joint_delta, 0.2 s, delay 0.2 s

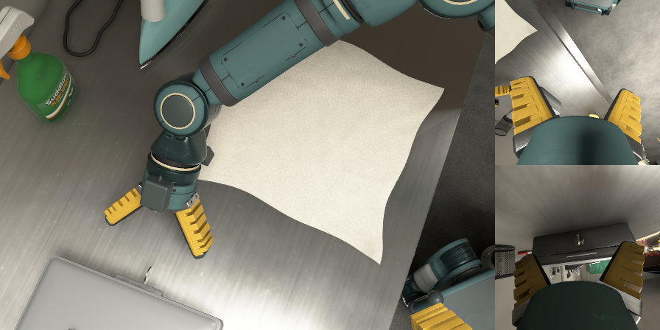R joints 43 49 28 75 15 39 -90, 692 -352 68, 52 55 -65, -72 69 1, 87. L joints -37 28 0 96 -17 69 45, 462 -57 255, 0 0 -100, 0 100 0, 87. Torso joints 118. Camera 633 -138 866, -11 -31 -94, -92 38 -2

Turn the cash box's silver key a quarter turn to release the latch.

R502508506496500499491500 L500500500500500500500501
